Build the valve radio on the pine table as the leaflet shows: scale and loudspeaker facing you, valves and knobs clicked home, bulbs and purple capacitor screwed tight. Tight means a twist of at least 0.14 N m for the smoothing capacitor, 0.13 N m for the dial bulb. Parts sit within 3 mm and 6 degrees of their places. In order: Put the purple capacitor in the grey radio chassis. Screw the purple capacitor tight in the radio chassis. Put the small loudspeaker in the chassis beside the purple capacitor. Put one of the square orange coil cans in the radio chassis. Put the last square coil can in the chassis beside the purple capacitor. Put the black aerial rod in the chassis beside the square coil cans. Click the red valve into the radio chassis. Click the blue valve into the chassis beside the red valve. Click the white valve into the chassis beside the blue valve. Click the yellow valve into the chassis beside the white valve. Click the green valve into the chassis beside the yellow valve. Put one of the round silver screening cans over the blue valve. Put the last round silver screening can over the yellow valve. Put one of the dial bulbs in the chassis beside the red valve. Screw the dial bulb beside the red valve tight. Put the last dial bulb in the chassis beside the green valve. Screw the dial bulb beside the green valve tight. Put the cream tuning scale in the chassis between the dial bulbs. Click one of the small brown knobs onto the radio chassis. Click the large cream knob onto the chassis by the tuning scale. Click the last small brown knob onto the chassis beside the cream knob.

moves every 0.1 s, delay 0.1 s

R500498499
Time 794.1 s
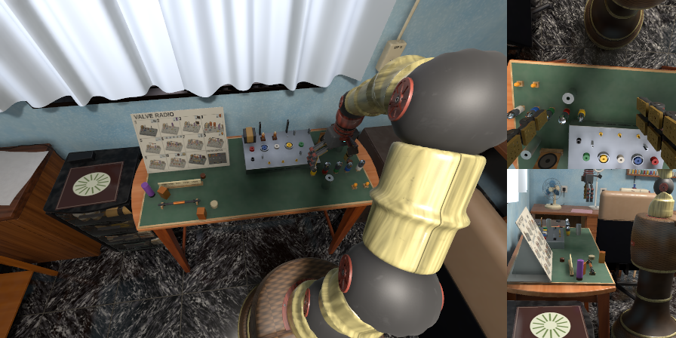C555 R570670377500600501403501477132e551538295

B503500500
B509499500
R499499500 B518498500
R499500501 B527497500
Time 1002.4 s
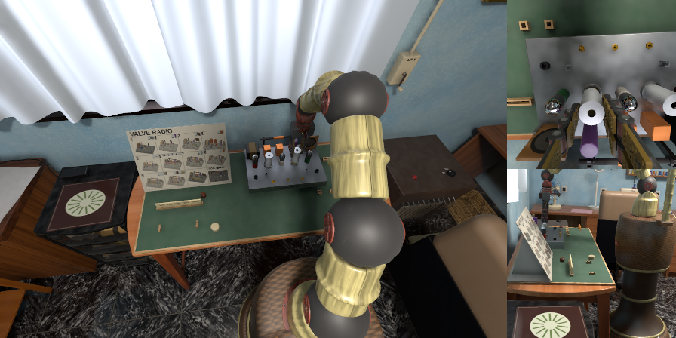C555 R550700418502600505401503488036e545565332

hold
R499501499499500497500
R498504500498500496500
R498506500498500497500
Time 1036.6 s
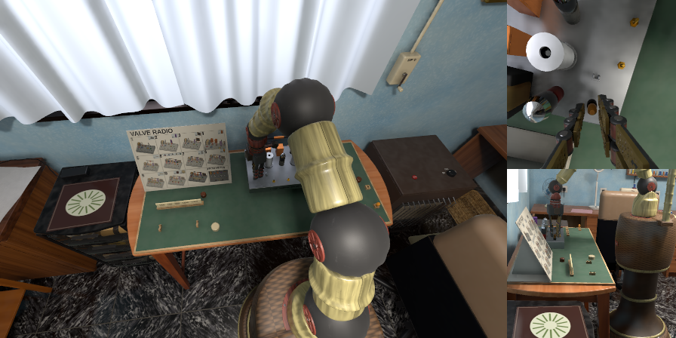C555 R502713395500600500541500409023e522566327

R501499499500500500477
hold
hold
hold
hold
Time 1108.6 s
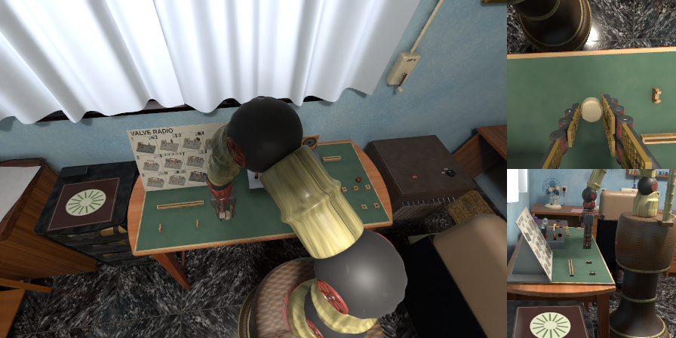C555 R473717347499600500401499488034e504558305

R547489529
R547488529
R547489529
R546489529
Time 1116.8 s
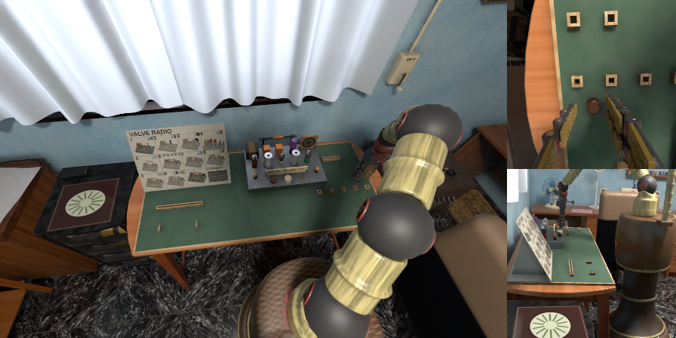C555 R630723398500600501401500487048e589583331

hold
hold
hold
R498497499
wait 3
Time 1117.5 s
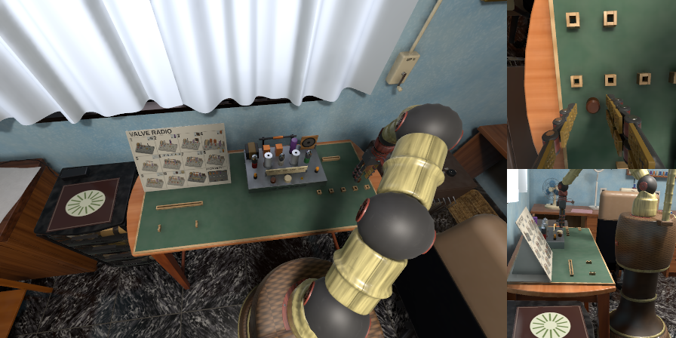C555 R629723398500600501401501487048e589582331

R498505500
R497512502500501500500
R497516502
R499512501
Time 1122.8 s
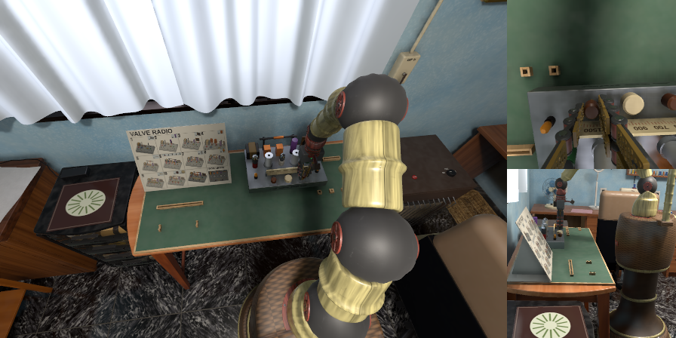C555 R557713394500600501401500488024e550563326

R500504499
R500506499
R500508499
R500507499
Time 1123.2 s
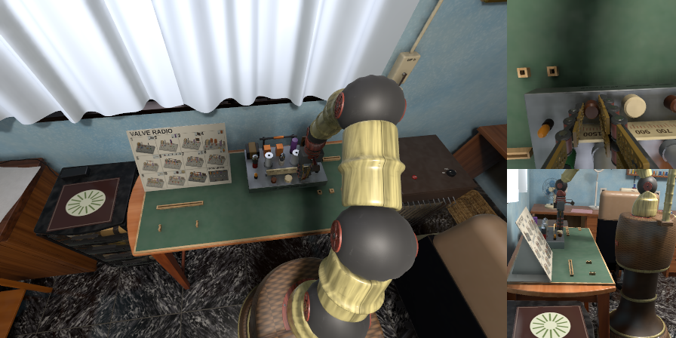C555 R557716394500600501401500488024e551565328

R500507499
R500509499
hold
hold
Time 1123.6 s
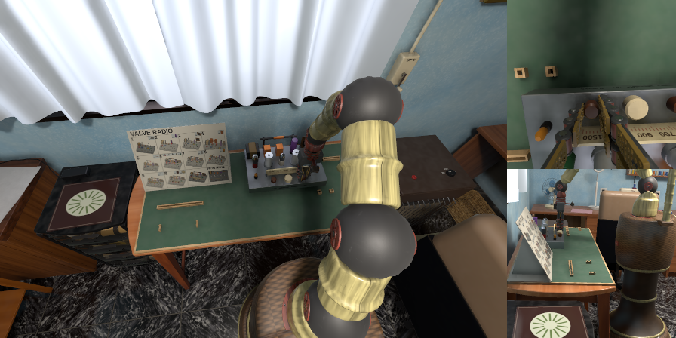C555 R557717395500600501401500488024e551566330

R500505499
R501501499
R501499499
R501497499
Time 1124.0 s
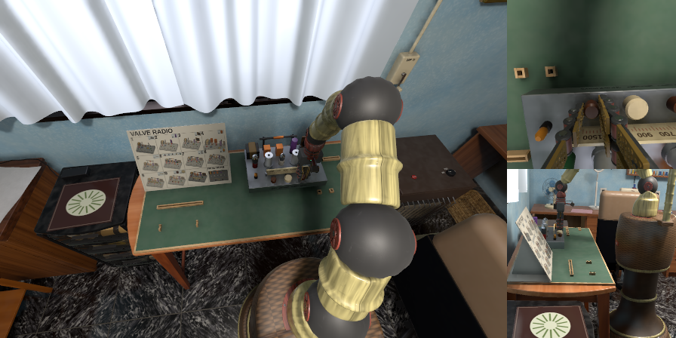C555 R557717394500600501401500488024e551566329

R500496499
hold
hold
R500496499500500500510
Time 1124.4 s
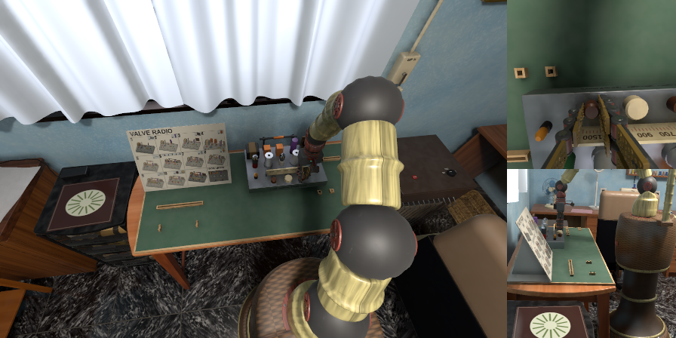C555 R557717393500600501401500488024e550565328

hold
hold
hold
hold
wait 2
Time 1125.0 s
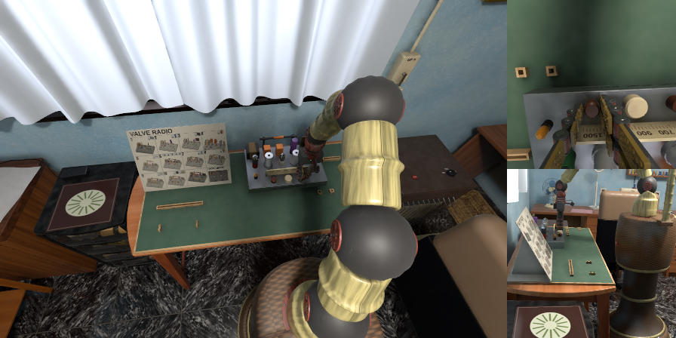C555 R557716394500600501401500488032e550565328

hold
R500499499
hold
hold
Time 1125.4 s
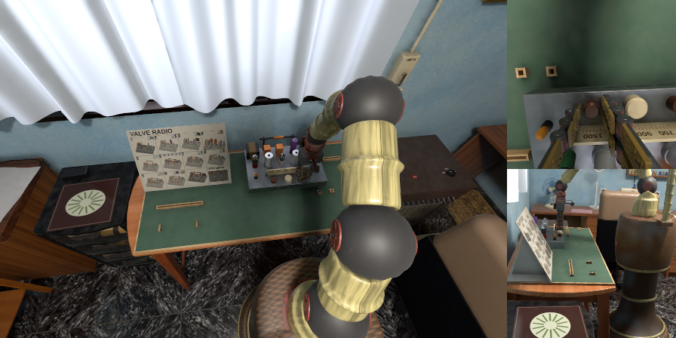C555 R557716393500600501401500488034e550565328

hold
R500491499
R500483499
R504473496
R509469491500500500540
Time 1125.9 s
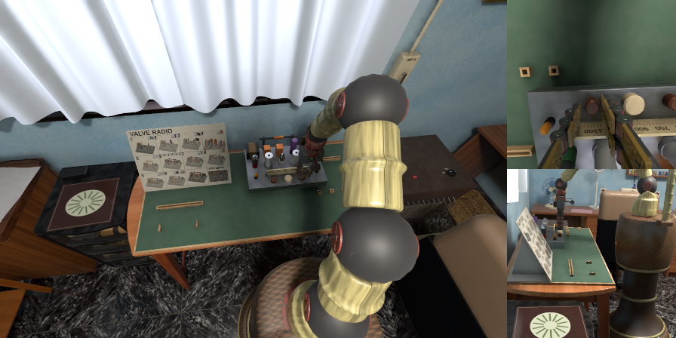C555 R558712393500600501401500488034e550563326

R519471484500500500540
R527478477500500500540
R536485470499500500540
R542487467499500500540
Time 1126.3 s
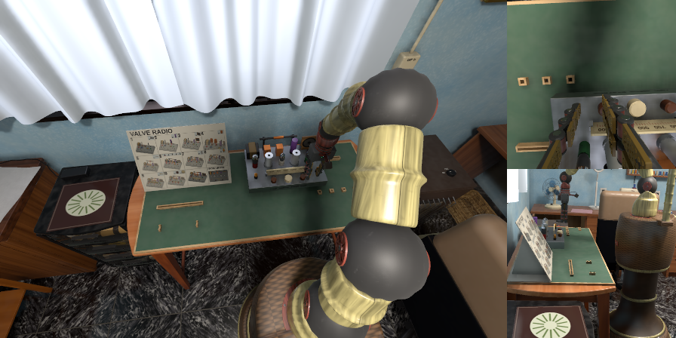C555 R566702387500600501401500488038e553556318

R544488465499500500540
R543488465500500499540
R538489469500500499540
R531491474499500499540
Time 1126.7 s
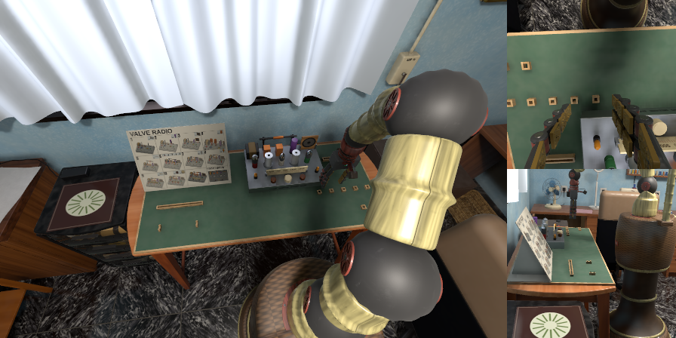C555 R584698373499600501401500488072e560550308

R522493482499500499540
R515495488499500499540
R507496494500500499538
R502497497
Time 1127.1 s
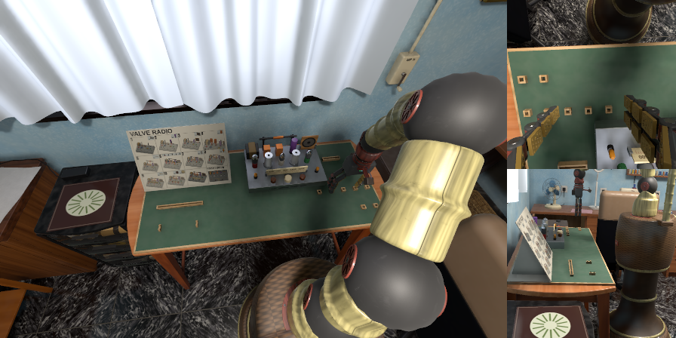C555 R592696367500600501401500488107e564548303

hold
hold
hold
hold
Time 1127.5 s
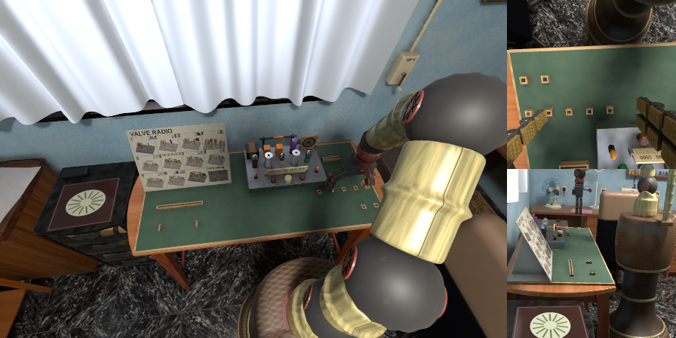C555 R593695366500600501401500488132e564548302

hold
hold
hold
hold
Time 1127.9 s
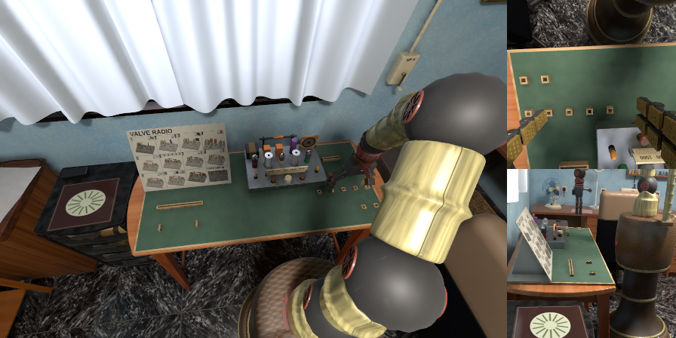C555 R593695366500600501401500488132e564548302

hold
hold
hold
hold
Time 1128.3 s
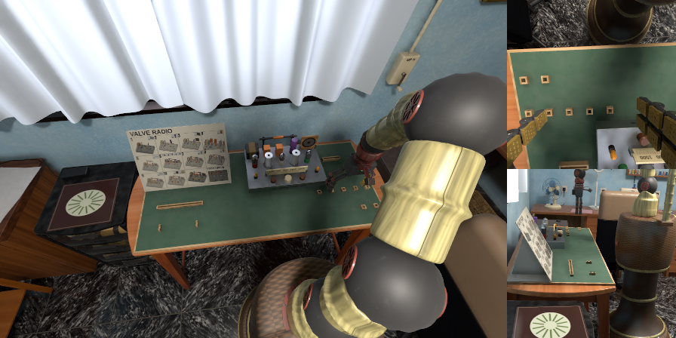C555 R593695366500600501401500488132e564548302

done
